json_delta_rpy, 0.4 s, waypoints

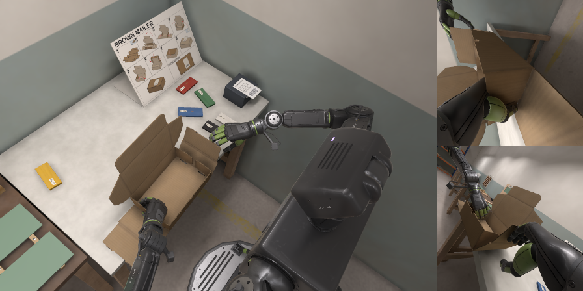R 390 -211 924, 32 42 -85, 51 68 53, 46, tips 15 19 124, 21 77 125, 4 83 125, -13 84 122, -28 86 109. L 462 118 822, 70 5 -71, -4 100 3, 0, tips 18 -39 124, 24 -51 124, 4 -50 125, -12 -49 120, -27 -50 108. Base. Camera 123 365 1883, 24 -50 -83, -80 -59 13

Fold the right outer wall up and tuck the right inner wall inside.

{"right": {"position": {"x": 24.1, "y": 36.5, "z": 7.2}, "rotation": {"roll": -4.3, "pitch": 3.4, "yaw": 14.1}, "grip": 0.61, "thumb": {"thumb_x": -0.1, "thumb_y": -8.3, "thumb_z": 0.4}, "index": {"index_x": 0.5, "index_y": 8.8, "index_z": 0.2}, "middle": {"middle_x": -0.3, "middle_y": 0.6, "middle_z": 0.5}, "ring": {"ring_x": 0.0, "ring_y": -0.2, "ring_z": 0.0}, "little": {"little_x": 0.0, "little_y": 0.1, "little_z": 0.0}}, "left": {"position": {"x": -2.6, "y": 3.1, "z": -11.3}, "rotation": {"roll": 0.6, "pitch": 1.1, "yaw": 0.1}, "thumb": {"thumb_x": 1.7, "thumb_y": -31.6, "thumb_z": -16.2}, "index": {"index_x": -3.6, "index_y": 13.4, "index_z": -6.5}, "middle": {"middle_x": 0.6, "middle_y": 8.8, "middle_z": -4.7}, "ring": {"ring_x": 0.2, "ring_y": 1.1, "ring_z": -0.6}, "little": {"little_x": 0.0, "little_y": 0.2, "little_z": -0.1}}, "base": {"forward": -0.1, "left": 0.0, "turn_left": 0.0}}
